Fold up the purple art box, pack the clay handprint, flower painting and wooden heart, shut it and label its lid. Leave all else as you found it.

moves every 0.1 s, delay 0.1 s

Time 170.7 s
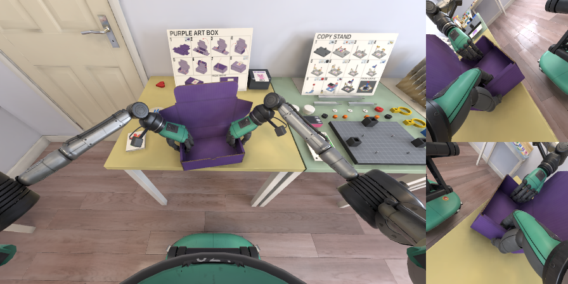C553 R527620336501600500402501482004t514537624i517555625m503557625r488555620l471554609e588577270 L468620330500600500400500498005t514459622i521438624m504439623r488439620l473437609e398567264 E500545

Lt505477489i500515495m500503499r500501500l500501500
hold
Ll500501500
Lt505477489i499516494m501503499r500501500l500501500
Rt506528487i503482492l500497499 Ll500501500
R499500500500502500500 L502500502500502500500
R499500499500505500500 L502500507500505500500
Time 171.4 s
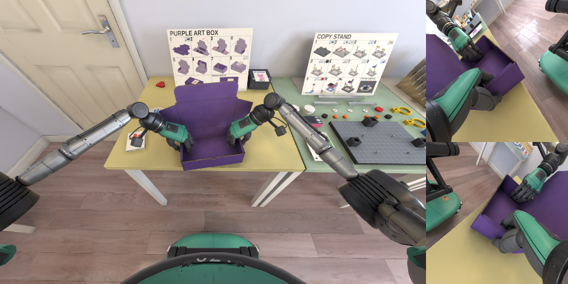C553 R527620336501600500402501482004t514536624i517555625m503557625r488555620l471554609e588577270 L468620331500600500400500497004t515458622i521439625m505440623r488440620l473439609e398567264 E500545

R499500498500507501500 L502500510500506500500
R499500498500507501500 L503500510500507500500
R500500498500507501500 L503500510500507500500
R499500498500507500500 L503500511500507500500
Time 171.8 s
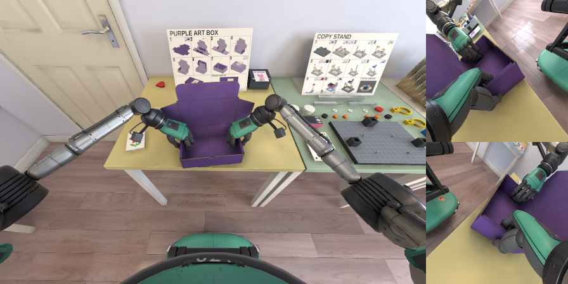C553 R527620335501600499400501491004t514536624i517554625m503556625r488555620l471554609e590578268 L468620334500600500400500506004t515458622i521438625m505440623r488440620l473439609e403567269 E500545

R499500498500507500500 L503501511500506500500
R498500498500506501500 L502501511501506500500
R498500499500505501500 L502500507500505500500
hold
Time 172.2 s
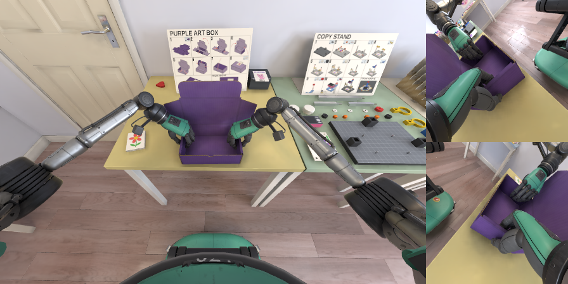C553 R527620334501600499400501499004t514536624i517554625m503556625r488555620l471554609e591578266 L468620339500600500401500514004t515458622i521438625m505440623r488440620l473439609e407567273 E500545

hold
hold
Rt504520493i503488495r500498499l499498500
Rt501505499i501497499r500499500l500499500
Rt500499500i499501500m500501500r500501500l500501500
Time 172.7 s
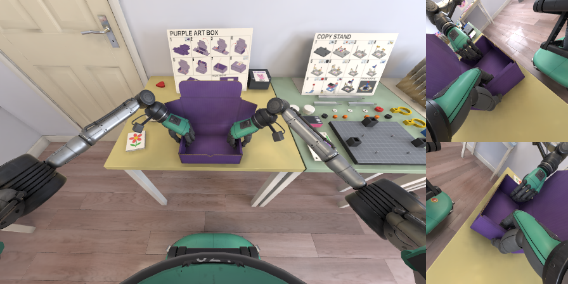C553 R527620334501600499400501500005t514535624i518554625m503556625r488555620l471554609e591578266 L468620339500600500401500515004t515458622i521438625m505440623r488440620l473439609e408567274 E500545

R499500499t500499500i498502500m500502500r500502500l499502500
Rt500499499i499502500m500503500r500503500l500502500
Rt500499499i499503500m500504500r500503500l500503500
Rt501495499i500507500m500507500r500507500l501507500
